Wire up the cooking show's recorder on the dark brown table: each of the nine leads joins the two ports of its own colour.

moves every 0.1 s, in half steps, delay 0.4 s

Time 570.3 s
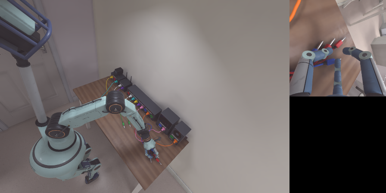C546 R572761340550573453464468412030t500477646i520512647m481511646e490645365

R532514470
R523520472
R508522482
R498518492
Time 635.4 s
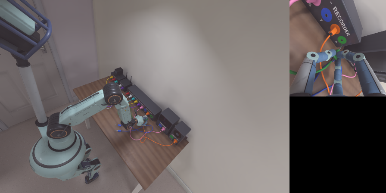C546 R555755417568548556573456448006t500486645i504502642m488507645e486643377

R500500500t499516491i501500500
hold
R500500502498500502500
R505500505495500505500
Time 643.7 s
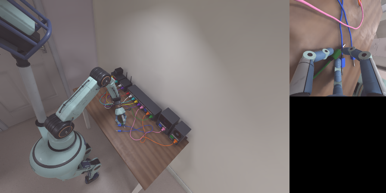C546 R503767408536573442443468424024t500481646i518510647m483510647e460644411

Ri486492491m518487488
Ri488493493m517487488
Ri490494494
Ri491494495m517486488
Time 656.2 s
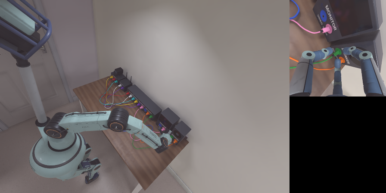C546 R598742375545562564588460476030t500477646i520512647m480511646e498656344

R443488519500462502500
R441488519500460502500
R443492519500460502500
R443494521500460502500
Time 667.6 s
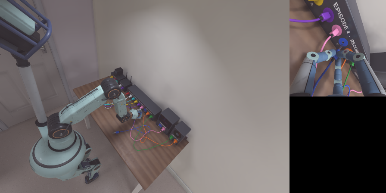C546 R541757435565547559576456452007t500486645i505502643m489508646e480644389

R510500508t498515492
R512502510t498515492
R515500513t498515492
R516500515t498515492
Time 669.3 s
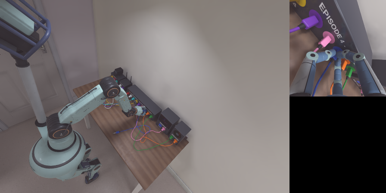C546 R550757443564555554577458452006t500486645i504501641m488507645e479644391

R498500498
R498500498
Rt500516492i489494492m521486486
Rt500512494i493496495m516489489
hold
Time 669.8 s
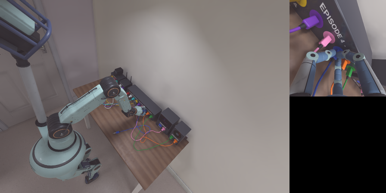C546 R549757443564554554577457452006t500486645i504502641m489507645e479644391

Rt500509495i494497496m513491492
R498500498t500503499i498499499m504497498
R497498497t500499500i501500500m499500500
R492488494498500498500t500497500i503502500m497501500
R490476492493498497500t500495500i505503501m496502500
R488470490487492497500t500493500i510506503m493503500
R486472491481488496500t500495501i511507504
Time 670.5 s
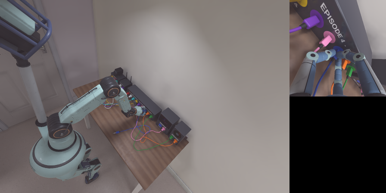C546 R549757443564554554577457452007t500485646i504502641m488509646e479644391

R486472493474486494500i510506504m496501500
R486474493470484492500
R486474491470482492500i504502502
R485476489470482494500
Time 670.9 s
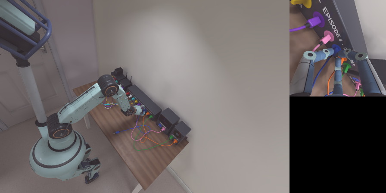C546 R547752441563557553577452458020t500479646i510506643m483511646e476639390

R485478487470482496500
R485478487470480496500i501501500
R484480485470480496500
R482484484471480498500
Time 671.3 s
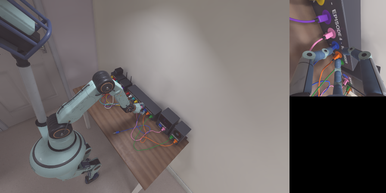C546 R544746439561564548578441479029t500477647i518510646m480511646e470632388

R482484482473480500500
R483484481473480500500
R483486481473480500500
R482488482473478500500
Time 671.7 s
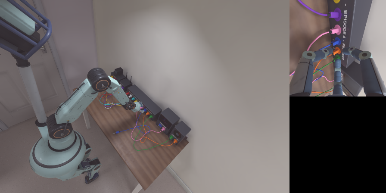C546 R540742435556572541577437505029t500477647i519511646m480511646e465626385

R482490482474478502500
R483490479474478504500
R483490479474478504500
R481488480476476503500
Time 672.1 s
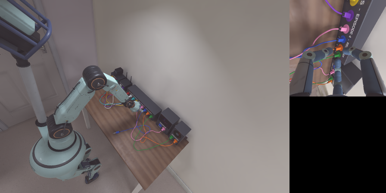C546 R536739431551579534574440530030t500477647i520511646m480511646e461621382

R481490480477474505500
R481492478477476507500
R483496477477476509500
R482496475477476509500
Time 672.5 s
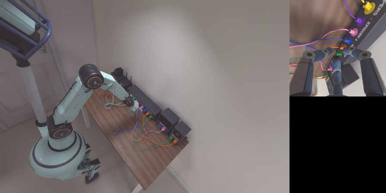C546 R532737426545586526568449553030t500477647i520511646m480511646e457618380

R481498478479476509500
R481498478481476508500
R489500486487484507500
hold
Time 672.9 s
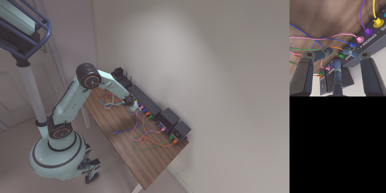C546 R527736421536592519558463572030t500477647i520511646m480511646e455616378

hold
hold
hold
hold
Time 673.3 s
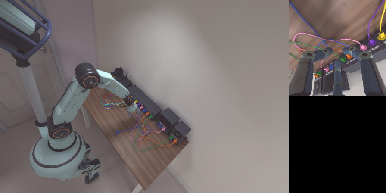C546 R524736417529595512549474584030t500477647i520511646m480511646e454615377

hold
R502500502
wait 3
R492500490493490506500
R483502479484478512500
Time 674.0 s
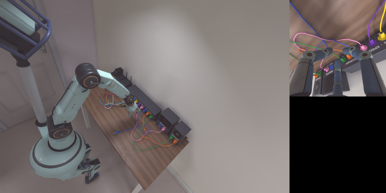C546 R524736417529595512549474583030t500477647i520511646m480511646e454615377

R480504476483474514500
R481504478483474514500
R483506477483472516500
R483506477485472518500
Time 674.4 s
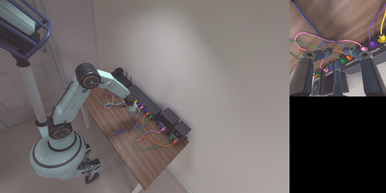C546 R523736416526596510545479587030t500477647i520511646m480511646e454615377

R482508475486472520500
R482510475486474520500
R483512477488474521500
R485512479491474523500
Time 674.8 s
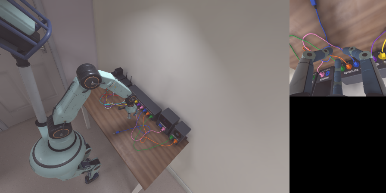C546 R518737410514599502527495596030t500477647i520511646m480511646e455616377

R485512479491474523500
R485514477491474525500
R485516477494474526500
R487516478495474526500
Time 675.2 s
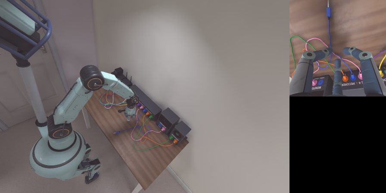C546 R514739405499600494507506600030t500477647i520511646m480511646e459618378

R487516478496474528500
R487516480498476527500
R487518480498476529500
R487518480501478531500
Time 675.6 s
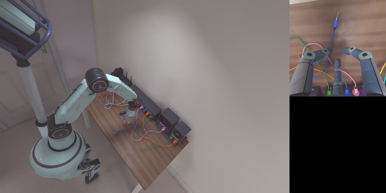C546 R511742400485598487488511599030t500477647i520511646m480511646e464622379

R487520480503478530500
R489522480505478532500
R492524481505478532500
R492526483507478533500
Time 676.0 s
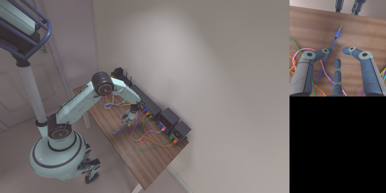C546 R508745396468593480468509594030t500477647i520511646m480511646e471628381

R495528489509480531500
R498530490511482530500
R500532492513482532500
R501532496515482529500
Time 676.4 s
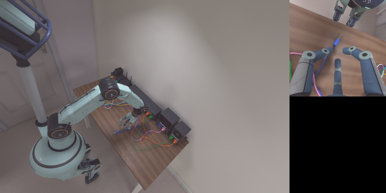C546 R505750391449582475450494586030t500477647i520511646m480511646e479637382

R502530498511486522500
R502526500508490517500
R500516500
hold
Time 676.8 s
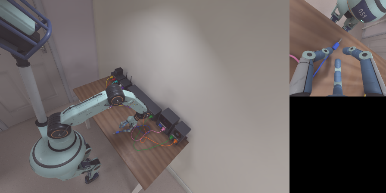C546 R504756389435572474442477578030t500477647i520511646m480511646e487650383

R500500500500500500500
hold
hold
R485502495
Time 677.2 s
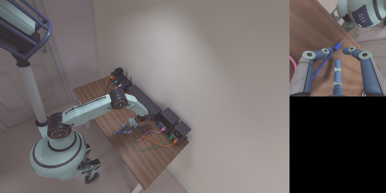C546 R504761389428564473440464572030t500477647i520511646m480511646e492660384

R469506489500498500500
R462510488
R465516489
R478524493
R491526496
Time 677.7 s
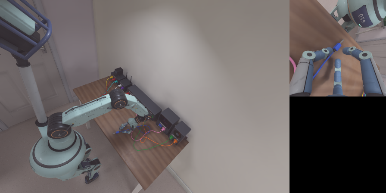C546 R503761388428564473440464572030t500477647i520511646m480511646e492659384

R498518498
hold
hold
R500504500t500505500i495497500m504497500
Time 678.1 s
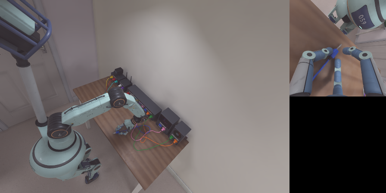C546 R496764386429564472440464571030t500477647i520511646m480511646e490657384

Rt500511500i490494500m509494500
R500504500
R498504500t500503499i495497498m504497498
Rt500507496i491495494m510493494
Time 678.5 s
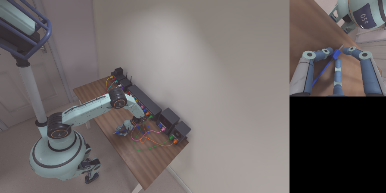C546 R496767385429564472440464571029t500478646i520511646m481512646e491658384

Rt500511493i487492490m515489489
Rt500513492i486492490m517487488
Ri490494493
R502500500t500514492i490494493m518486487
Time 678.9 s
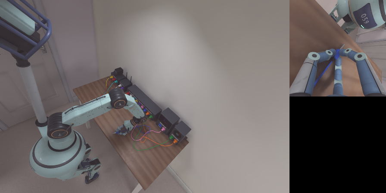C546 R496767385429564472440464571013t500486646i510506646m487509647e491659384

Rt500516491i488493492m520484485
R500500500t500517490i487492491m521483483
R500490500i487493492
R502478500500504500500
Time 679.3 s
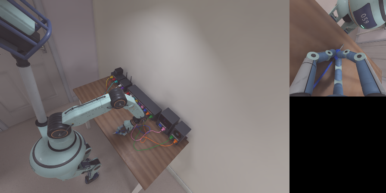C546 R496767386428564472440464571007t500487645i506503641m488509645e491659384

R504462501500512500500i490494494m521483483
R506454501500520502500
R508452498500528502500
R509450496500534502500
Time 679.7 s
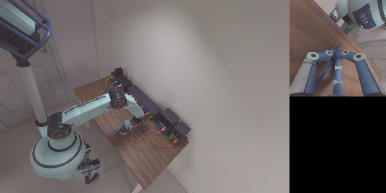C546 R496766386428564472440464571005t500487645i504502640m488508645e491658384

R513450495501536504500i491495494m521482483
R518454496499538504500
R523458495499536504500
R529460493501536504500
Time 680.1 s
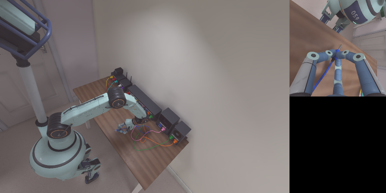C546 R497756386424564485453464581005t500487645i503502640m488508645e490652380

R533462493500538502500i492495495m521481482
R535466492500538502500
R537468492503536503500
R539470491503536503500
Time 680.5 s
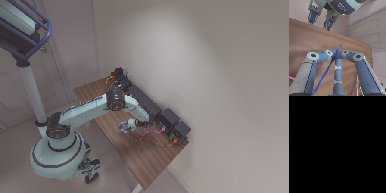C546 R501746385421562506478463590005t500487645i503502640m488508645e490647371

R539470491503538503500t499518489m521480481
R539474491502536502500
R541476491502536502500t499518489i493496496
R541478493502536502500
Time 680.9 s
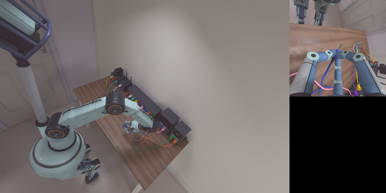C546 R508739385425560526501462592005t500487645i503502640m488508645e490645363

R544482494502538502500
R546486494502538502500
R546490496502536502500t499519489i494497497m521479481
R549494497502536502500
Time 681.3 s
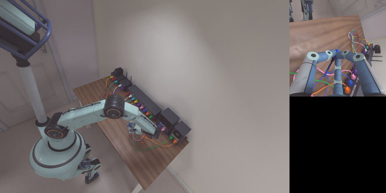C546 R517733384433558546527461588005t500487645i503502640m488508645e491644356

R547500500502538502500
R547504500502538502500t499519488i495497497m522479480
R545508500502536502500
R545514500502538500500
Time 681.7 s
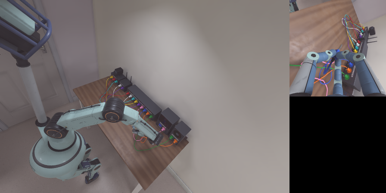C546 R529730383450557566553460575005t500487645i503502641m488508645e491643350

R544518504504538499500t499520488i496498498
R540518505504538499500
R540522505502538500500
R538524506502536500500t499520488i497498499m522478479
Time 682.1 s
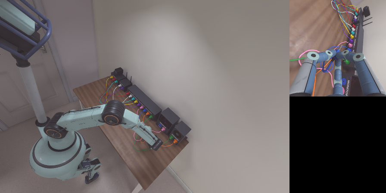C546 R539731384469555578572460557005t500487645i503502641m488508645e491644346

R539526508502536500500t499520488
R539526508502538498500t499520488
R537526508502538498500t499519488m521478480
R537526508502536500500t499519488
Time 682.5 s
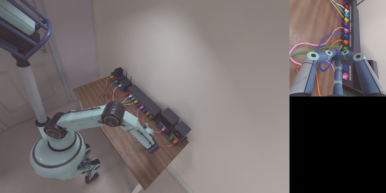C546 R549735385492553585585459533005t500487645i503502641m488508645e491644345

R537528510502538500500t499519488i497498499
R536528513502538498500t499519488
R534528513502536498500t499519488
R534528515502536498500t499519488i497499499
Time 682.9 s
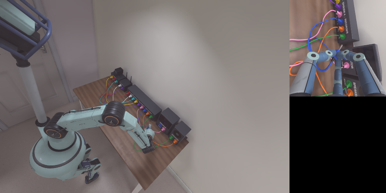C546 R558741387516551584590458508006t500487645i504502641m488508645e492644345

R533530517502538498500t499519489
R529532520502538498500t499519489i498499499
R528534523502534498500t499519489
R526532523502528498500t499519489
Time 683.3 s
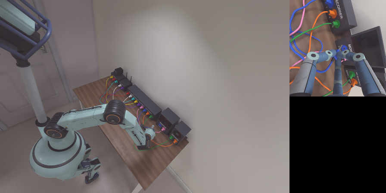C546 R567747390539549578589457483006t500487645i504502642m488508645e493646349

R519526520500522498500t499519489m521477480
R512518516500516498500t498519489i498499500
R506508507t498519489i499499500
R502502502t498519489
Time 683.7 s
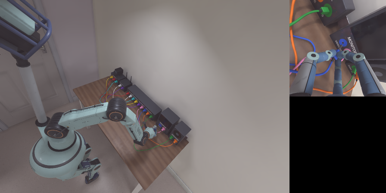C546 R574754394558548566581456460006t500487645i504502642m488508645e494649356

R502500500500502500500t498519488m521477479
Rt498519488
Rt498519489
Rt498519489m520478480
